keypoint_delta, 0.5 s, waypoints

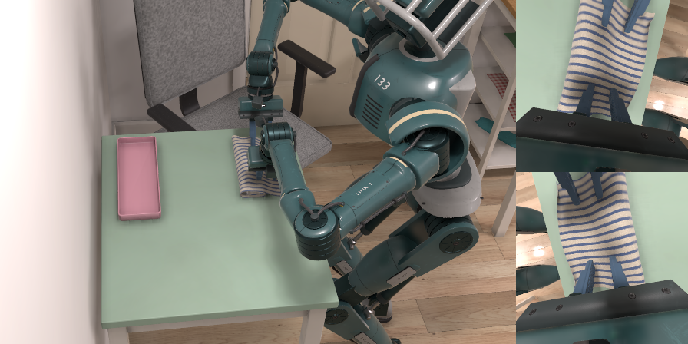R 78 1259 1451, 5 93 -37, -99 0 -13, 28. L 94 1259 1330, -5 93 37, 99 0 13, 28. Base. Camera 1290, 4 68 73, 100 -6 0

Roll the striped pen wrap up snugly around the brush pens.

R439502492499500498499500498 L439502491500500501500500501 B500500500
